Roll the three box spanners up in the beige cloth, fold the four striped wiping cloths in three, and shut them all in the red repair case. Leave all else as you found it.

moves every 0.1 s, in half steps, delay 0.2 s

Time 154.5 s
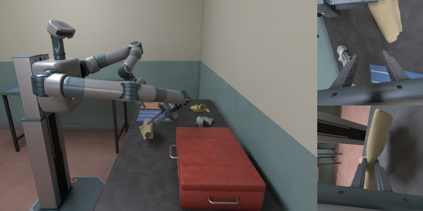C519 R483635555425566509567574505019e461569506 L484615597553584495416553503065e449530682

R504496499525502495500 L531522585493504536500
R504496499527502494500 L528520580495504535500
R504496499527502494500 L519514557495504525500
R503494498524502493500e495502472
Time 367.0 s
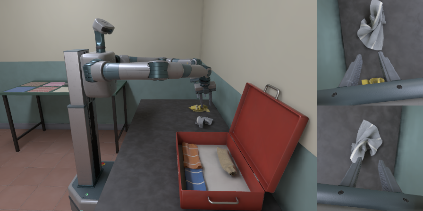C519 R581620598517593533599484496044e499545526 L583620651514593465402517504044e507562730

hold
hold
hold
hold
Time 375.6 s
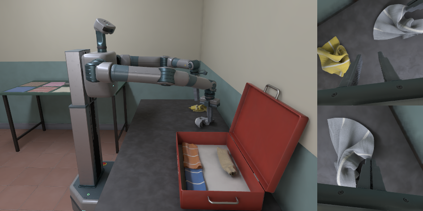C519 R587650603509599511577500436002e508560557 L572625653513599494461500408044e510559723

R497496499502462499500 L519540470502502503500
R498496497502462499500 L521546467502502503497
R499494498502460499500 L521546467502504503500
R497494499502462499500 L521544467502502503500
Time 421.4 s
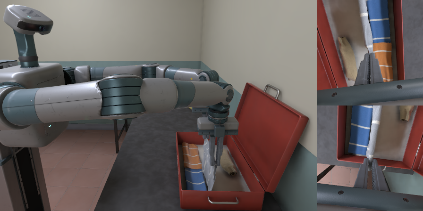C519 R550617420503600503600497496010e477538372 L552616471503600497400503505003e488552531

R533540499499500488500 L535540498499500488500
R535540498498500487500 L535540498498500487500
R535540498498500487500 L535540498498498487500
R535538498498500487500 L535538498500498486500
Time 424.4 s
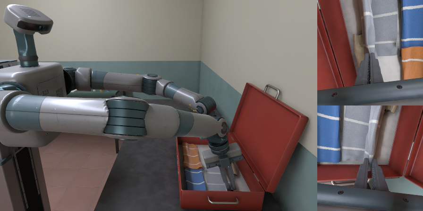C519 R565643419531595501595469496010e478550371 L569643470531595496405531505003e487566532

R468518502 L468520502
R468520502 L468522502
R467524501501500502500 L468524502
R468526502 L468526502
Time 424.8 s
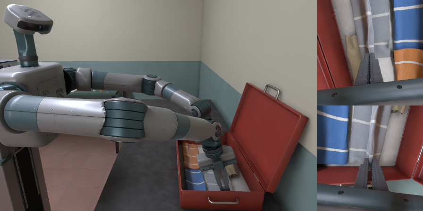C519 R560647420531595501595469496010e477550368 L564646471531595496405531504003e486567536

R468526502499500503500 L468526502499500503500
R468526502499500503500 L468526502
R470524501 L471524503
R476518500 L477516501
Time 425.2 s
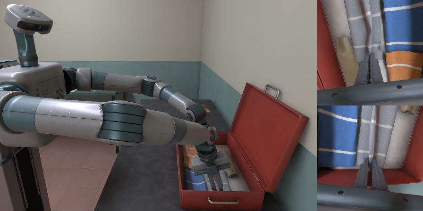C519 R555651420530595501595470496010e476552367 L558651471530595496405530504003e485570539

hold
hold
hold
hold
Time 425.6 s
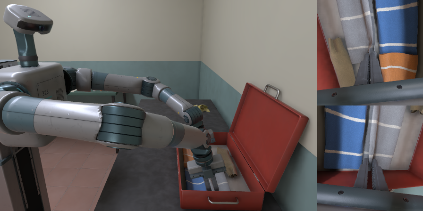C519 R552654420529596501595471496010e476552365 L556653471529596496405529504003e485571540

R498496501501500502506 L498496501501500502510
R497494502499500503510 L497494499499500503512
R497492502499500503504 L499490498499500503500
R496492501499500503500 L499490498499500503507
R497492499501500504507 L500488500501500504500
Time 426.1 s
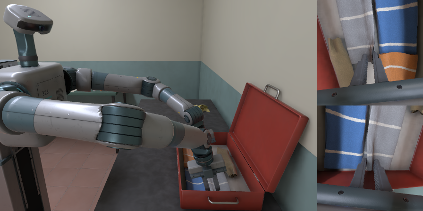C519 R552653420528596502596472496015e476552366 L556653471528596496404528504015e485571540

R496492498501500504508 L498490501
R493492500502500506500 L493488500502500506500
R487492502500500507500 L484488501500500507500
R482490502501500509500 L479486502501500509500
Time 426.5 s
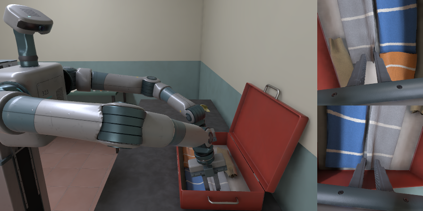C519 R552653420526597502597474496023e476552366 L556652471525597496403526505022e485570539

R479490502500500510500 L478488503501500509503
R478490500500500510500 L478488503501500509500
R478488500500500510500 L477486501500500510500
R484468501500500510500e501484509 L481468501501500512500
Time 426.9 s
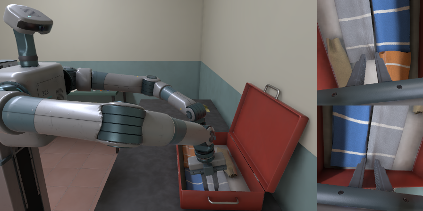C519 R549651420520598502598480496023e476552366 L553650471520598497402521505025e486569539

R491444501501500512500 L484448501501500512500
R496426501501500512500 L488434501501500512500
R500420500501500512511 L491428501501500512509
R510422500501500509500 L504426499501500509500
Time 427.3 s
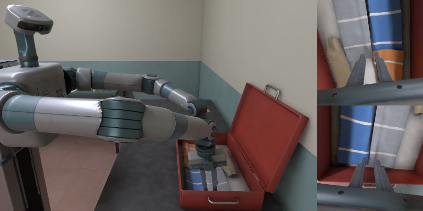C519 R547642420513599502599487495024e476547367 L550641471513599497401513505025e486565539

R524422500502500506510 L521426498500500507512
R533424499501500504500 L533426499
R535428498 L535430498
R523448499 L525448498501500502500
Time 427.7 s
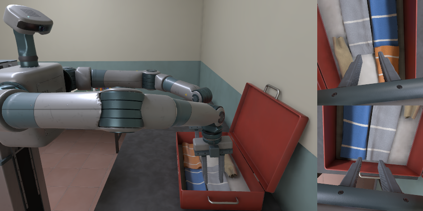C519 R551631420509600503599491495044e477543369 L553631471509600497401509505044e487559535

R512472499
hold
hold
hold
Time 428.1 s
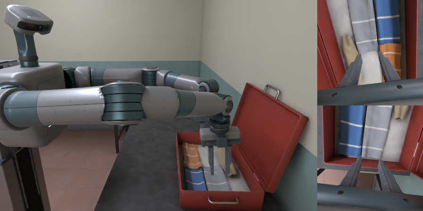C519 R554625420509600503600491495044e477541372 L556625471508600497400508505044e488555531

hold
R490490514508500497500 L492488520491500497500
R485480527517498493500 L486478536481502493500
R478470539525498490500 L480470550474502494500
R477466545527496489500 L477470552471504493500
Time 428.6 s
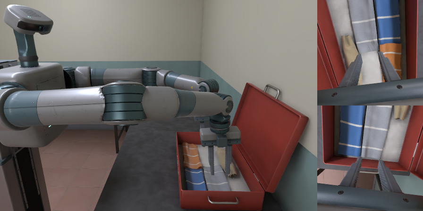C519 R554624421510599505599491495044e476540370 L556624472509599495401509505044e487555537

R480470545528496491500 L479472548472504495500
R483478543528496491500 L483478546472504495500
R485482542527496494500 L486482543473504496500
R485484539525496495500 L486486541473504496500
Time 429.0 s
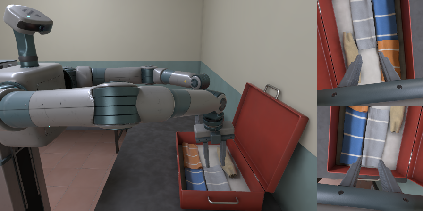C519 R550619428515597520599485496044e473540361 L553619481513597479401515505044e482557556

R490488528518496495500 L489488529
R493494514511498498500e499508496 L491492516490502500500
R496496505 Le500500500
hold
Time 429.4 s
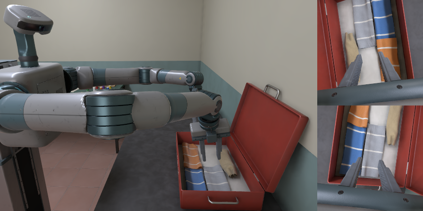C519 R549617434518593532598483496044e472542357 L551617487515593466402518505044e477560567

hold
hold
hold
hold
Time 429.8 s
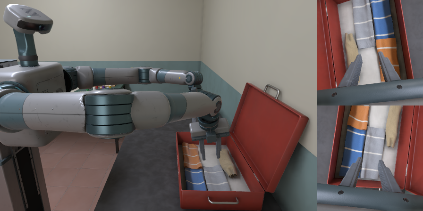C519 R549617435518593534598483496044e472541357 L551617487515593465402517505044e477560567

L499500498
R494498499
hold
hold
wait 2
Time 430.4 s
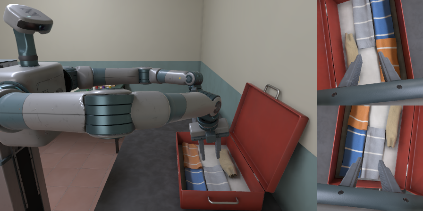C519 R548617434518593534598483496044e472541357 L551617487515593465402517505044e477560567

B500501500
B500505500
R498498501 B501510500
B501515500
B501520500
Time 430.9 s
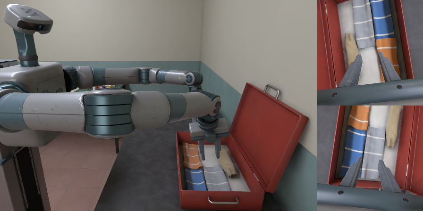C519 R548617435518592534598483496044e472541359 L551617488515593465402517505044e477560569

B501525500
B502530500
B502535501
R498498501 B503540501
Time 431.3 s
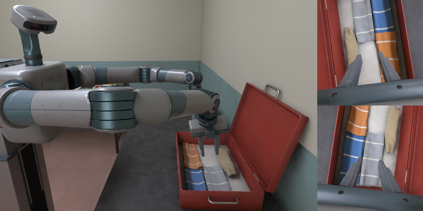C519 R549617445517593534598483496044e473541369 L552617497515593465402517505044e478560579

B503544500
B503548500
B503552500
B503556500
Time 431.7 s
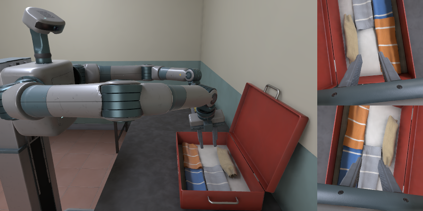C519 R552617462517593534598483496044e476541387 L554617515515593465402517505044e480560598

B504559501
B504562501
B504565501
B504568500
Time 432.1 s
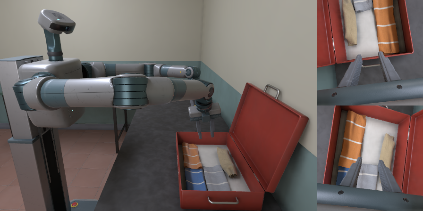C519 R554617487517593534598483496044e479541412 L557617539515593465402517504044e483560623

B504571500
B504572500
B504574501
B505575501
